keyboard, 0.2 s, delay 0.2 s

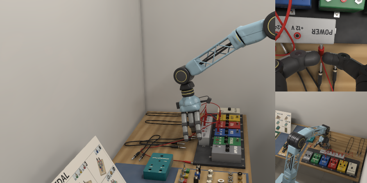R 243 648 1561, 16 98 -12, -26 -7 -96, 3, tips 0 -14 158, 30 108 170, 0 12 160, -30 103 172. Base. Camera 722, -1 27 96, 100 5 0

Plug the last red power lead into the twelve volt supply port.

> l1 x3 index 0 -4 2
